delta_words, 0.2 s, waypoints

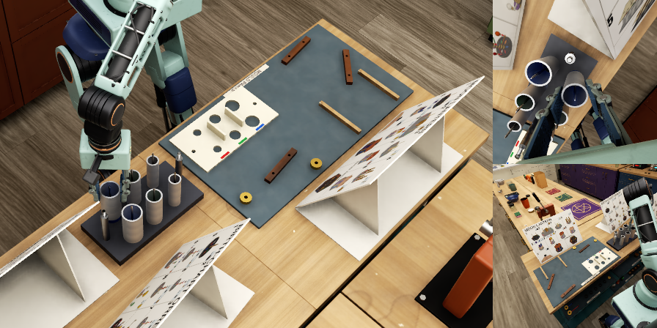R -165 1426 937, 0 100 0, -100 0 -3, 43. Base. Camera 1539, 7 81 58, 100 -9 0

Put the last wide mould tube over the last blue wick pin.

R down 8 tipaway 0 close 5 B500500500
